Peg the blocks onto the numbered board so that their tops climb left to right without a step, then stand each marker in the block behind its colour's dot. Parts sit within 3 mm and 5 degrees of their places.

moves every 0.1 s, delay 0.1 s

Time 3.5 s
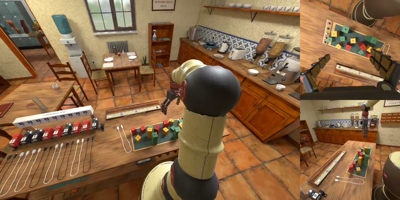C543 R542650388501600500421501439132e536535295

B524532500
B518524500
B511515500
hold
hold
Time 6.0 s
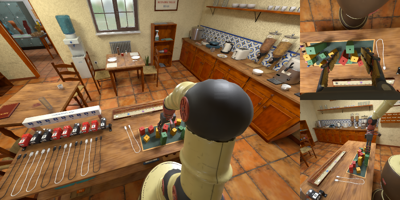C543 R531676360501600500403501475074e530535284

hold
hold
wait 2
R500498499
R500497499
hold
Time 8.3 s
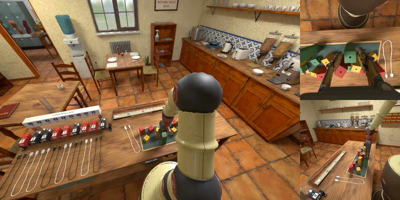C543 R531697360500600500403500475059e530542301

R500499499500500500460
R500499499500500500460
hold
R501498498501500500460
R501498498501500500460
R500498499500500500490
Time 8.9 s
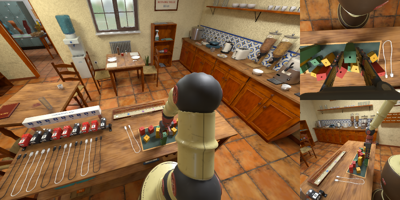C543 R531697360500600500403500475040e530542301

R500498499500500500490
R500498500500500500490
hold
R500498499
hold
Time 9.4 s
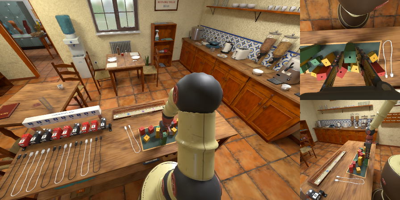C543 R531697360500600500403500475039e530542301

hold
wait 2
R500492499
R500483499
R500468499
R500455498
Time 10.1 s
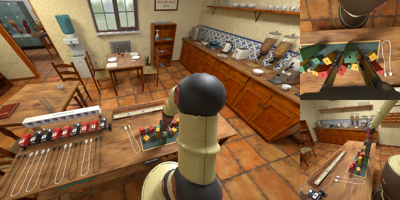C543 R531693360500600500403500475039e530541298

R500447499
R500445500
R500445506500502500500
R501447515500506500500
R502450533499512500500
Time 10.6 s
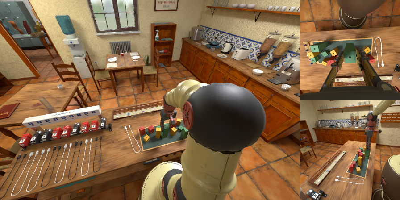C543 R531665362500600501403501477039e530534279

R503455550499518501500
R504465563500523501500
R506476569501526500500
R506486571501527499500
R505494571501527500500
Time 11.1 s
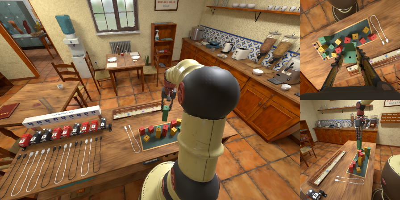C543 R533647391500600499401500516039e531534293

R504503570501527500500
R504511570502527500500
R504524570502527499500
R504534570502527500500
R504542569502527500500
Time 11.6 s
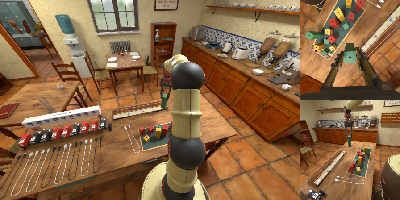C543 R535654429500600499421501561039e532547327

R504544567502526500500
R503542561502524499500
R503538556503522499500
R503534551503520500500
R503530547502519500500
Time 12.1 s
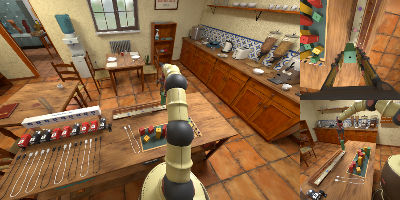C543 R537676461500600499455501589039e533575358

R502525539502516500500
R501516525502510500500
R500507512502505500500
hold
hold
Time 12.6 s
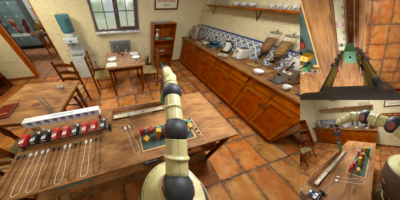C543 R538686476500600501474499597039e534599371

hold
R500500499
hold
R499500500500501500500
R499501500
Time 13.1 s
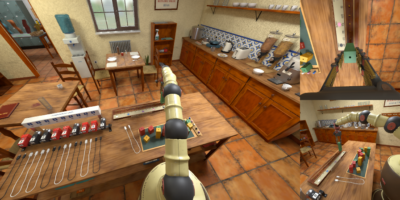C543 R538686477500600501474499597039e534600372

R499505499
R499507498500500499500
R500505498
R500503498500500500500
R500502498
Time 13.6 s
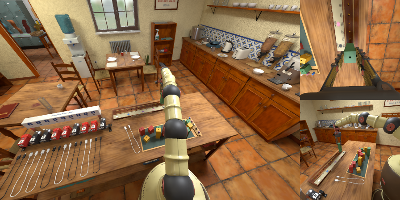C543 R538690478501600500475500597039e534602373

R500504497
R500507497
R500510498
R499511498
hold
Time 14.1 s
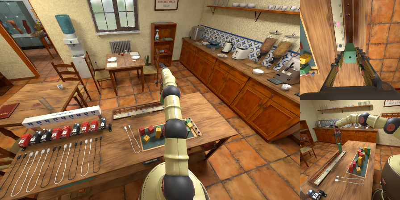C543 R538690479501600501475499597039e534604375

hold
R500511496
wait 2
R500506496
R500501496
R500498496
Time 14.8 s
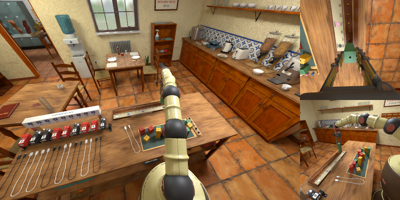C543 R538690479501600501475499597039e534604375

R500495496
hold
hold
hold
hold
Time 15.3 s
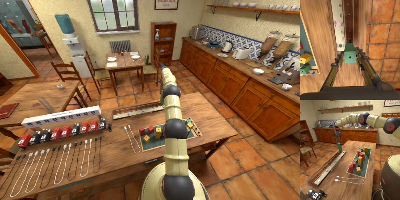C543 R538690478501600500475500597039e534603373

hold
hold
R499496497
R499496496
hold
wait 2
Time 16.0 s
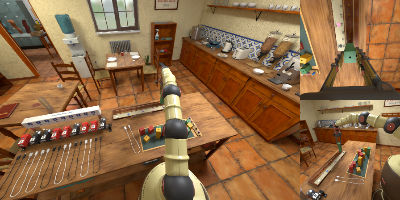C543 R538689478501600501475500597039e534602373

hold
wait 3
R500499497
R500501497
R499502498
R499503498
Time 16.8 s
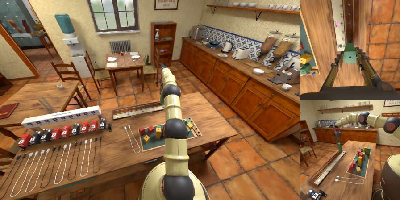C543 R538690478501600500475500597039e534602373

R499505498501500500500
R500508497
R500509498
R500510499
hold
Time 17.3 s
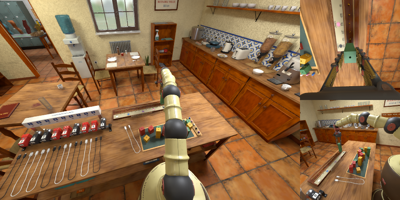C543 R538690479501600501475499597039e534603375

R500510498
hold
hold
R500505497
R500500497
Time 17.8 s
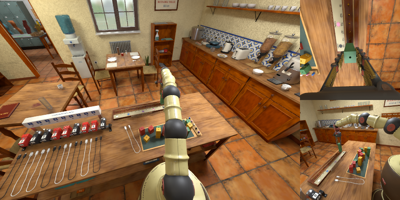C543 R538690479501600501475499597039e534604375

R500497498
R500494497
hold
hold
hold
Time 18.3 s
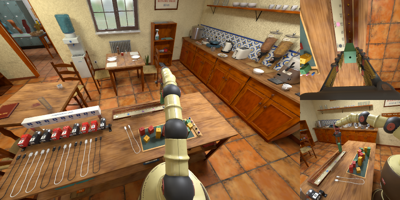C543 R538689478501600501475499597039e534601373

R499496498
hold
hold
hold
R500497498
R500497498501500500500
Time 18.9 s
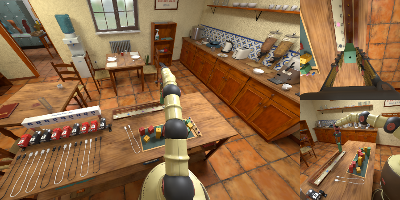C543 R538689478501600501475499597039e534601373

hold
R500499497
R500500498
R500502498
R500503498
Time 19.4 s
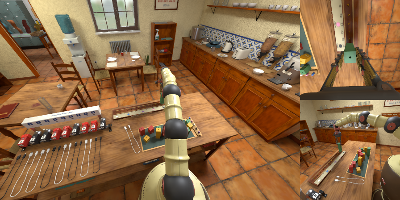C543 R538690478501600502475499597039e534601373

R500504498
R500504497
R499502497
R499500497
hold
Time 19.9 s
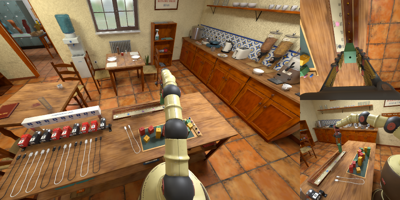C543 R538693478501600502475498597039e534601372

hold
hold
hold
R500499498500500501519
hold
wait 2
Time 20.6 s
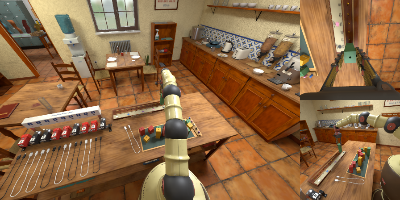C543 R538693478500600502475498597039e534602373

hold
hold
hold
hold
R500495497
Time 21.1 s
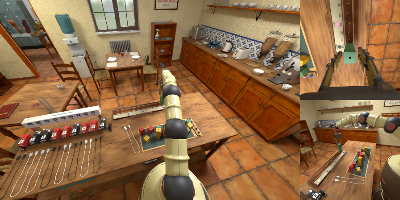C543 R538693478500600502475498597058e534602373

R500490498
R500481497
R501471496
R504463488
R509461475
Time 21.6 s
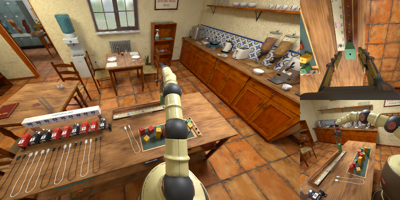C543 R538684477500600502475498597059e534599371

R514464461499501500500
R518470452
R520477447
R523483441
R525489435499501499500
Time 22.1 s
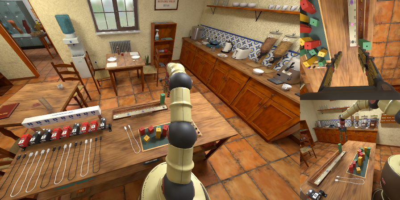C543 R546669455500600502476497597058e537572355

R526494432
R526497431498501500500
R526501431
R527505432
R527511432498501500500
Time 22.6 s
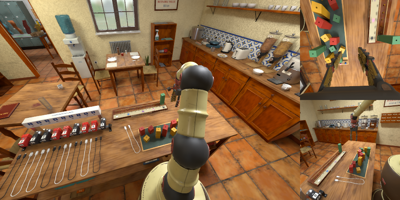C543 R560668420500600502477498597058e541551330

R526518431
R526524432498501499500
R525526434
R522524442
R518519453
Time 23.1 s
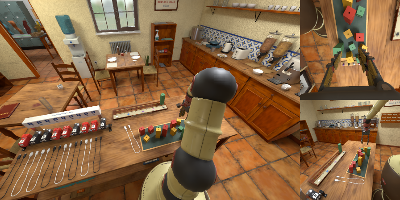C543 R573680385500600501478499598058e544544311

R512512468
R507507482498501500500
R503502492
hold
hold
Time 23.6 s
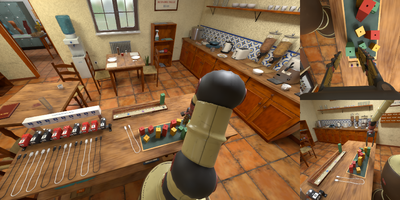C543 R578685373500600499479500598058e546543306

hold
R500504499
R500511500
R500517499
R500520499501499499500
